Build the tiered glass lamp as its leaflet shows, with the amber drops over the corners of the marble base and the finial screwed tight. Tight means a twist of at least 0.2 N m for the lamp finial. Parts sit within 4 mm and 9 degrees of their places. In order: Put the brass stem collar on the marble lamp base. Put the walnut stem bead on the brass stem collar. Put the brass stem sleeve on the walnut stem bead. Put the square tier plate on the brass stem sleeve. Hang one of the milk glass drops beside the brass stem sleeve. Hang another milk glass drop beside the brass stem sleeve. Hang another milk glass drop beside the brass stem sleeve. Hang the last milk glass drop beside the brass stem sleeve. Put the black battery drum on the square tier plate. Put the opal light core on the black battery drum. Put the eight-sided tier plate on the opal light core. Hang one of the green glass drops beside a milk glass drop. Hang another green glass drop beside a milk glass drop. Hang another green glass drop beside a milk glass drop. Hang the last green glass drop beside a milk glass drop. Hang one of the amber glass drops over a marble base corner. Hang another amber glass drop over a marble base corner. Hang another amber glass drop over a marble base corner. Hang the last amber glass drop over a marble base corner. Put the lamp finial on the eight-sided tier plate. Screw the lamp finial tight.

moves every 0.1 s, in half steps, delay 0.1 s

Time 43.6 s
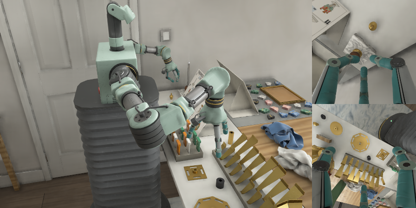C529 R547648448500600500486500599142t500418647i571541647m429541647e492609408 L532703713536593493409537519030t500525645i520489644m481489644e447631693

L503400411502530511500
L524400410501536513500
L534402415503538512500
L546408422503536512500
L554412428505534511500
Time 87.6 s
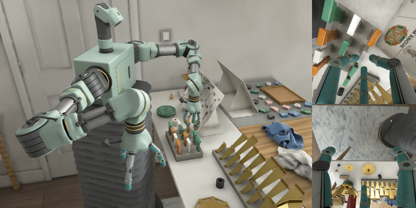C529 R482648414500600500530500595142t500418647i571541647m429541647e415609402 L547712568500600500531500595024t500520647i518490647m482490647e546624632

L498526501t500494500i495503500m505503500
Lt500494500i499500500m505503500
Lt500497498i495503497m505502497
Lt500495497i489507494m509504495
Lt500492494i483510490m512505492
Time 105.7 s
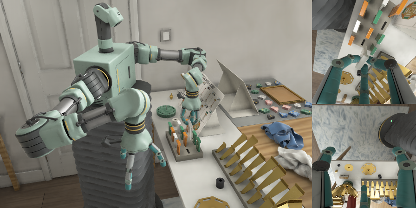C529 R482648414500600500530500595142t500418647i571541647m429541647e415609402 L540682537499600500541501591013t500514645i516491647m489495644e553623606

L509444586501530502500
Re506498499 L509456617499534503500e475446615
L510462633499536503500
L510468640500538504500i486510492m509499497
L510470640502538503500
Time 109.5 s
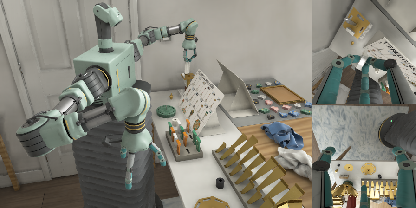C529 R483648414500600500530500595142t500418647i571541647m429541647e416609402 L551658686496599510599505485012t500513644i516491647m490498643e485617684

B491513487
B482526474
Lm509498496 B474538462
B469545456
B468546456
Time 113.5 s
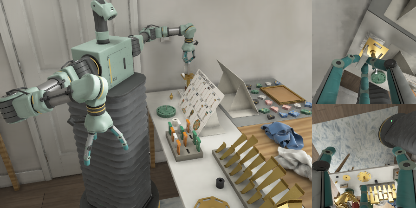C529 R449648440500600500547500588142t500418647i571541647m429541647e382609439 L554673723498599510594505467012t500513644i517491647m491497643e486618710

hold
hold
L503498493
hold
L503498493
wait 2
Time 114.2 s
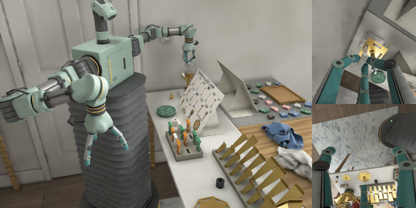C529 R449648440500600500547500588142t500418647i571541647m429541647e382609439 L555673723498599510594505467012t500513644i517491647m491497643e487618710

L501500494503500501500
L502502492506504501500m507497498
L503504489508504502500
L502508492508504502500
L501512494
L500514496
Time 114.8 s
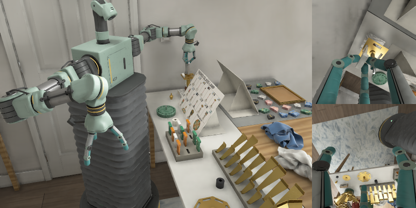C529 R449648440500600500547500588142t500418647i571541647m429541647e382609439 L555674722498599514594507465012t500513644i517491647m491497643e487618710

L500514496
L501514497
L501514497
L501514497
L500512496
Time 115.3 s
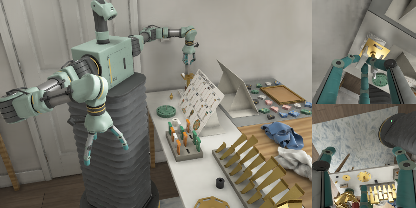C529 R449648440500600500547500588142t500418647i571541647m429541647e382609439 L555677722498599515594507465012t500513644i517491647m491497643e487618710

L500508496
Lt500495498i483511490m508498497
hold
hold
hold
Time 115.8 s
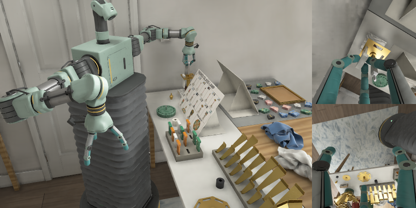C529 R449648440500600500547500588142t500418647i571541647m429541647e382609439 L555678722498599514594507465012t500513644i517491647m490497643e487619710

L500524496e493516500
L501548497499500498500e493524500
L499566498494500499500e497528499
L500566500489500497500e494528499
L499552503476502496500
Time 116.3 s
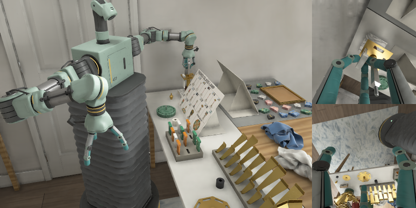C529 R449648440500600500547500588142t500418647i571541647m429541647e382609439 L555689722499599511594505465012t500513644i517491647m490497643e487622709

L499534506465500493500
L497526507458500493500
L498526504458500493500t500497498i487508493m505499498
L499528498467500492500t500499499i496503498m502499499
L500524496478500495500t500501500i501500500m499500500
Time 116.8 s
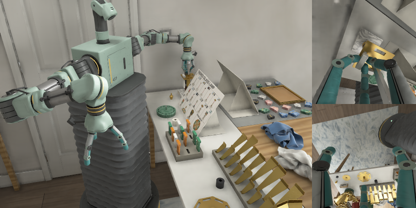C529 R449648440500600500547500588142t500418647i571541647m429541647e382609439 L555694723503599485593492465013t500513644i517491647m490497643e487626709

L500512493488500496500t500502500i501499500m498499500
L499500494t500503500i501499500m498498500
L499496494m498498500
Lt500501500
hold
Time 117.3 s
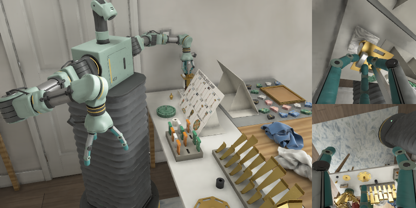C529 R449648440500600500547500588142t500418647i571541647m429541647e382609439 L555695723505598479593488466018t500516644i520489648m488495643e488627709

hold
hold
L500500496
L500488496t500504501i502499499m495497501
L499468498t500506501m494495502
L498434501501498502500t500506502i501499499m494495503
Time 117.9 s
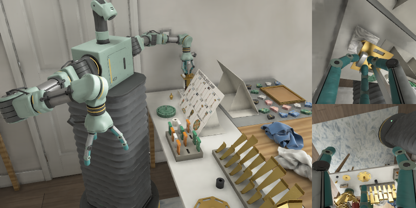C529 R449648440500600500547500588142t500418647i571541647m429541647e382609439 L555693723505598479593488466024t500519645i520489647m484493644e487626709

L498402504504492502500m496496502e495474503
L497378502506486501500
L495366503507480503500
L493368497507480503500m499499501
L494378487507480503500
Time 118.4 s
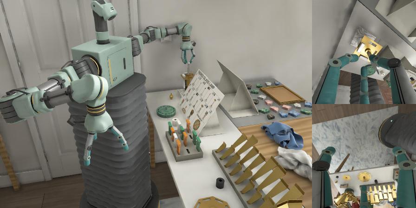C529 R449648440500600500547500588142t500418647i571541647m429541647e382609439 L554669725506598483596490475030t500523647i521488647m480489646e485618710

L494400468507482503500e498470504
L497426446507484503500
L500456417505484504500
L503482387506482506500
Re500496500 L504502368506480506500e502520499
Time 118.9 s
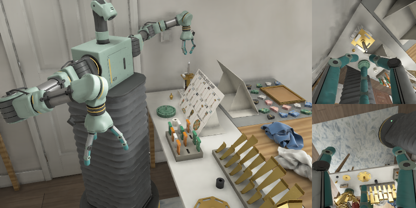C529 R449648440500600500547500588142t500418647i571541647m429541647e382609439 L553653713506599489599493487030t500523647i521488647m480489647e484615710

L504516356508478505500e510528496
L504524356507478503500e522526493
L504528356505478504500e530520491
L504530356505478504500e539512487
L503532357506478506500e549506484
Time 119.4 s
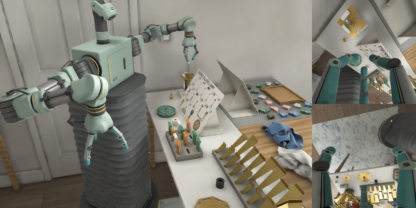C529 R449648440500600500547500588142t500418647i571541647m429541647e382609439 L554658684504600495600496503030t500523647i521488647m480489647e491619709

L503532357506478506500e554500481
L501534358506476506500
L499534359503480505500
L496534358502484503500
L496534358501490502500
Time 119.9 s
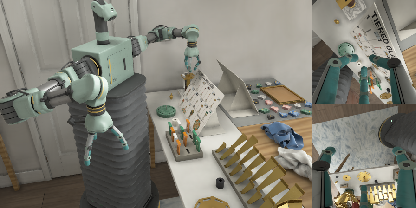C529 R449648440500600500547500588142t500418647i571541647m429541647e382610439 L554665654501600500598499518030t500523647i521488647m480489647e507616701

L494534358e572474453
L492536359e570470447
L489536361
L486538360
L481538361
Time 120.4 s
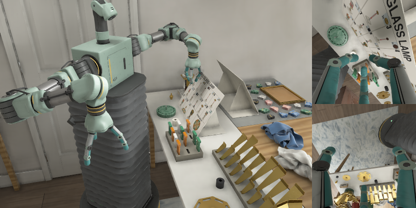C529 R449648440500600500547500588142t500418647i571541647m429541647e382609439 L552672625500600501598499520030t500523647i521488647m480489647e528609686

L480538362
L475538365
L468542366
L462546368e558516400
L453552376498500501500e549524401
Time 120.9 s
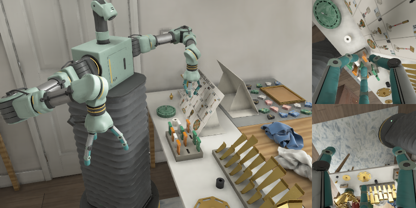C529 R449648440500600500547500588142t500418647i571541647m429541647e382609439 L546680596500600501598499520030t500523647i521488647m480489647e545611661

L445558386e542530401
L436568408
L432574436
L436576469
L446572496
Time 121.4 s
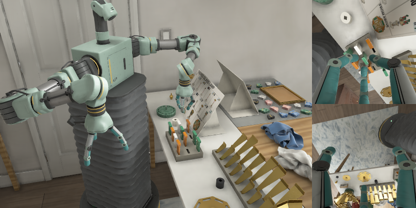C529 R449648439500600500547500588142t500418647i571541647m429541647e382609439 L532694578500600501598500520030t500523647i521488647m480489647e552620641

L460556508
L478534507
hold
hold
hold
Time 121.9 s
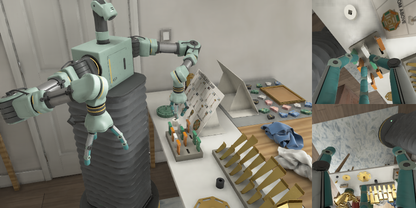C529 R449648440500600500547500588142t500418647i571541647m429541647e382609439 L527701580500600500598500520030t500523647i521488647m480489647e552626640

hold
hold
L502502499
L503504501
hold
hold
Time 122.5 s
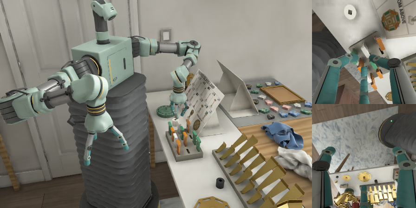C529 R449648440500600500547500588142t500418647i571541647m429541647e382609439 L527701580500600500598500520030t500523647i521488647m480489647e552626640

hold
L500520496
L500540496
L500562496
L500570496t500496500i496502500m504502500
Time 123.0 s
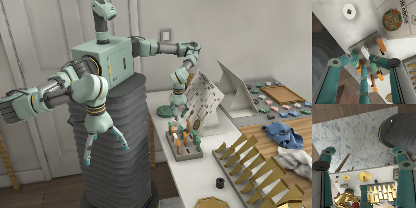C529 R449648440500600500547500588142t500418647i571541647m429541647e382609439 L527706580500600500598500520030t500523647i521488647m480489647e552629640

L502562496t500495500m505503500
L501546497t500495500i496503500m505503500
L501526497t500499500i496503500m505503500
Lt500501500i496503500m501500500
Li495503500
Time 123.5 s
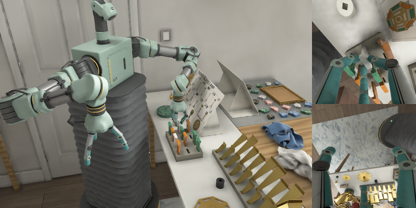C529 R449648440500600500547500588142t500418647i571541647m429541647e382609439 L527715580500600500598500520020t500520647i515491647m485491647e551635639

Li495503499m499500499
Li495503499
Lt500496498i497503498m504503498
Lt500491497i493505496m510506496
Lt500487495i489508493m514508493
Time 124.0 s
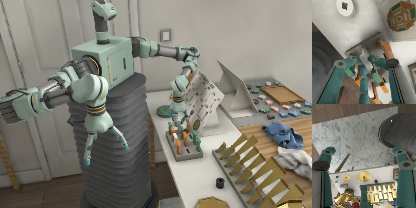C529 R449648440500600500547500588142t500418647i571541647m429541647e382609439 L527715580500600500598500520016t500520647i511493646m488492646e551635639

Lt500487495i489508493
L501498497i491509494m507508496
L501480497i494509495m504508497
L501452497i494510495m503508497e504460521
L501416497i495510495e506438525
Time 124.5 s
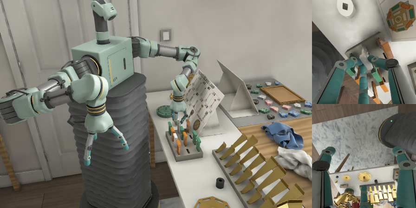C529 R449648440500600500547500588142t500418647i571541647m429541647e382609439 L527712580500600500598500520010t500519647i507493645m493493644e551633639

L503392501e506420532
L507396512
L517416532t500487494i496510496m502508497
L527438566
L536446595
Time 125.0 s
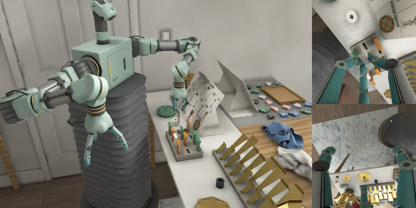C529 R449648439500600500547500588142t500418647i571541647m429541647e382609439 L529692585500600500598500520009t500520647i507494645m493494644e551619647

L538448618i497510496m501508497
L535446624
L532444624
L530442620502500499500t500486493i498510496m500508498
L529442619502500496500
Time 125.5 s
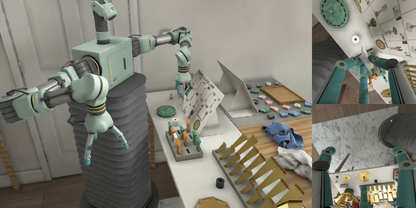C529 R449648440500600500547500588142t500418647i571541647m429541647e382609439 L537680611500600499598500520010t500520647i507495644m492495644e536612677

L528440620
L529440621503500493500
L530440623i499509497
L531442622503502493500
L531442622
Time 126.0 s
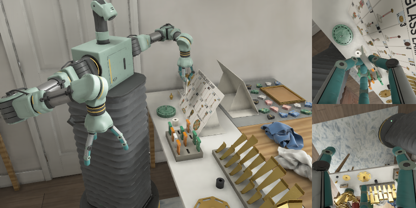C529 R449648440500600500547500588142t500418647i571541647m429541647e382609439 L543667638504600500598496520010t500520647i507495644m492495644e513614698

L534444623504502495500
L537446623504500495500e412528543
L540450624504500495500e426526532
L541454626504500495500
L545460625504500495500t500485493m499508499
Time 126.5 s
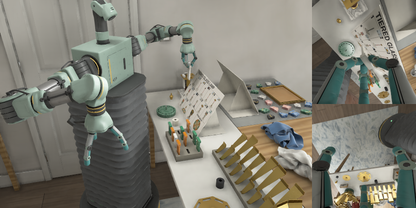C529 R449648440500600500547500588142t500418647i571541647m429541647e382609439 L550655665508600501598492519010t500520647i507495644m492495644e498618706

L547466628504500495500
L552474628503500493500
L554484629503500493500
L558500627503500493500
L557518625504500495500
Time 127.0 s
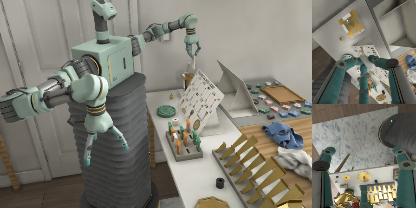C529 R449648440500600500547500588142t500418647i571541647m429541647e382609439 L561650693511599501598489518010t500520647i507495644m492495644e493616708

L550542615504500495500
L539562600
L518582578
L498594558e474528507
L479592534
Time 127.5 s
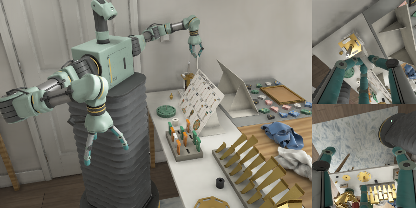C529 R449648440500600500547500588142t500418647i571541647m429541647e382609439 L567665715513599502597487518010t500520647i507495644m492495644e492617708

L470578516
L474548504
hold
L498506497
hold
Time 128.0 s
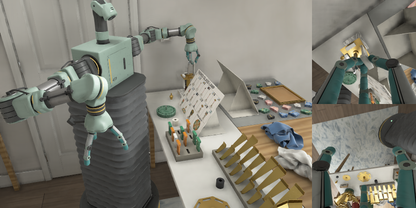C529 R449648440500600500547500588142t500418647i571541647m429541647e382609439 L563673716514599502597486518010t500520647i507495644m492495644e486621710

hold
hold
L500500496
hold
L499498494
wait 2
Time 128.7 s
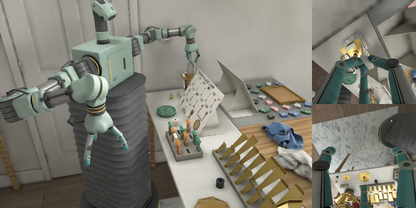C529 R449648440500600500547500588142t500418647i571541647m429541647e382609439 L563673716514599502597486518010t500520647i507495644m492495644e486621710

hold
L501500497
L500502500498502504500
L501502502496504509500
L502506499496504509500
L503510498
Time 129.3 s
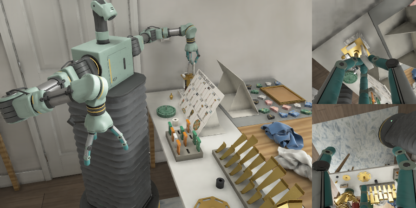C529 R449648440500600500547500588142t500418647i571541647m429541647e382609439 L563673717510600501598490517010t500520647i507495644m492495644e488620709

L500514496
L500514496
L500514496
L501514497
L501514497
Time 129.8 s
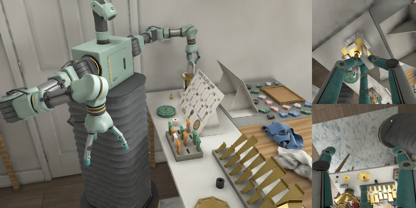C529 R449648440500600500547500588142t500418647i571541647m429541647e382609439 L563676717509600500598491516010t500520647i507495644m492495644e489620709

L501514497
L500510496
L500506496
hold
hold
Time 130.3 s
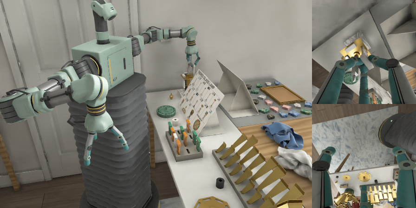C529 R449648440500600500547500588142t500418647i571541647m429541647e382609439 L563678717509600500598491516010t500520647i507495644m492495644e488621709

hold
L501522494
L501542494e499520498
L501562494499502503500
L502566496497502507500
L505556497496502519500i499509498m500508498
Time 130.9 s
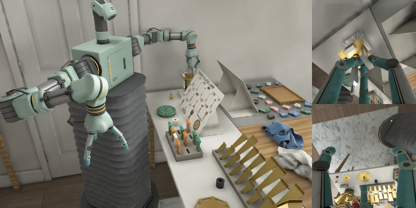C529 R449648440500600500547500588142t500418647i571541647m429541647e382609439 L563687717508600499598493516010t500520647i507495644m492495644e490623709

L508540497495500529500
L510528496494500536500
L507526496494500539500t500488495i498505498m501504499
L504526495494500532500t500496498i500502499m500502499
L500522496496500524500t500501500i501500500m499500500
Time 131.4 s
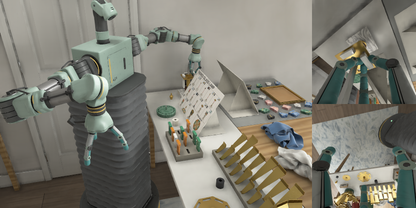C529 R449648440500600500547500588142t500418647i571541647m429541647e382609439 L564694717483598495597517515010t500521647i507494645m492494645e509618701

L497510495t500502500i502500500m498499500
L497498495t500503500i503499500m497499500
L495494496501500502500
L497496495i502499500
Lt500499500m499500500
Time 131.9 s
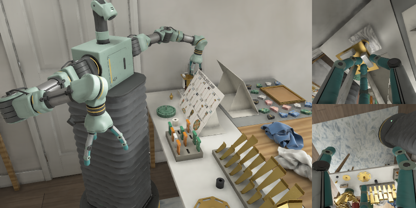C529 R449648440500600500547500588142t500418647i571541647m429541647e382609439 L564695717478597494596522515017t500525647i510492645m489493644e513617698

Lt500497500i501500500
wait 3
Li500501499
L496500493
hold
Lt500499499i500502500m499500500
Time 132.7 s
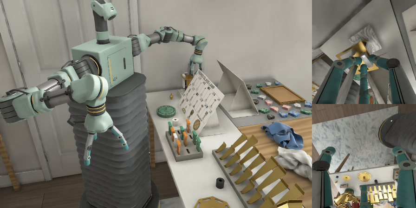C529 R449648440500600500547500588142t500418647i571541647m429541647e382609439 L564695717478597494596523515016t500522647i511492644m489493645e513617698

hold
Lt500498499
hold
L497488495t500501500i508497501m494497501
L498468497t500501499i511496501m493497501
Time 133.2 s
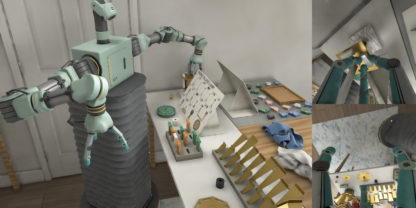C529 R449648440500600500547500588142t500418647i571541647m429541647e382609439 L564695717478597494596523515018t500522647i512492645m487492645e513617698

L506442494i511496502m493497502
L515422490501500497500t500501500i505497501m496498501
L532410480502500496500i501499501
L552406463501500494500
L567410441501500494500i499500500
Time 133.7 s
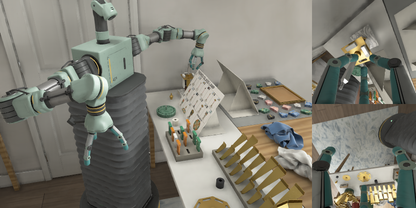C529 R449648440500600500547500588142t500418647i571541647m429541647e382609439 L569679715481598495597520515031t500524647i521488647m480489646e513615698

L573420421503498493500
L567432404503498493500
L558442388503498493500
L542454379503498493500
L530462370502498492500
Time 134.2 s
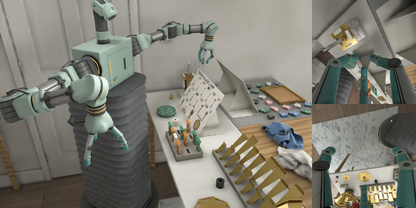C529 R449648440500600500547500588142t500418647i571541647m429541647e382609439 L583664695486599496597515517030t500524647i521488647m480489646e522609691

L514472364502498492500
L503480361500500493500
L492488359500500493500
L483494360500498493500
L474498361500498493500
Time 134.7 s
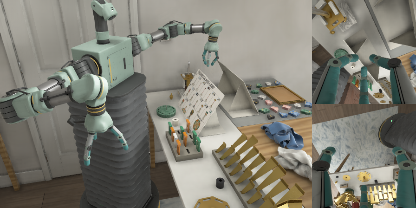C529 R449648440500600500547500588142t500418647i571541647m429541647e382609439 L584660667492600498598509518030t500524647i521488647m480489646e524608689

L466504363502498492500
L461508366
L457512367501498494500
L452516370501498494500
L447522370502498492500
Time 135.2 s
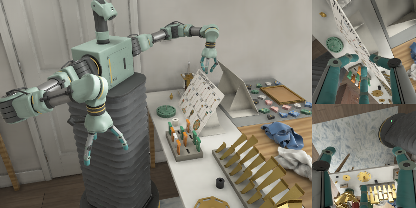C529 R449648440500600500547500588142t500418647i571541647m429541647e382609439 L575661639497600500598503519030t500524647i521488647m480489646e529608685

L444526372
L440530374e528502469
L438532378e532504461
L436536382e533506458
L432540384e534508453
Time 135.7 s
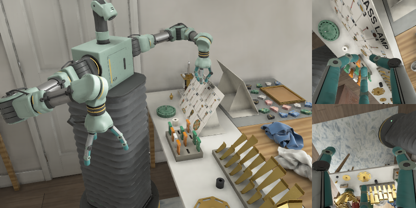C529 R449648440500600500547500588142t500418647i571541647m429541647e382609439 L562667613500600500598500520030t500524647i521488647m480489646e538609674

L431544385e538516443
L430546388e538522436
L430548388e538526429
L429554391
L429558394
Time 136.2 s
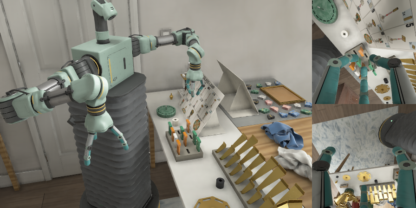C529 R449648440500600500547500588142t500418647i571541647m429541647e382609439 L547676589500600500598500520030t500524647i521488647m480489646e548613655

L428558396
L429560398
L429564398
L429566398
L433566396
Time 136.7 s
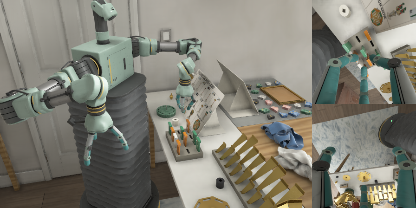C529 R449648440500600500547500588142t500418647i571541647m429541647e382609439 L532689568500600500598500520030t500524647i521488647m480489646e554624631

L435566397
L444558403
L454548415
L471532438
L485518465
